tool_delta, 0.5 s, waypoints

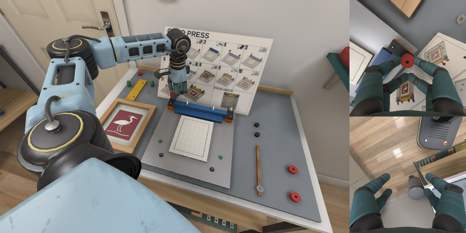R 429 381 -120, -1 100 0, -77 0 64, 70, tips 19 -43 131, 19 43 131, -19 43 131, -19 -43 131. L 10 457 515, 0 100 0, -35 0 94, 18, tips 19 17 130, 19 -18 131, -19 -4 126, -19 6 126. Base. Head 47 50. Camera 534, 0 77 64, 100 0 0

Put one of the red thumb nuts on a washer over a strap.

R500500500500500500499t500500500i500500500m500500500r500500500 L515481500500500656485t500478489i500535481m500520488r500481489
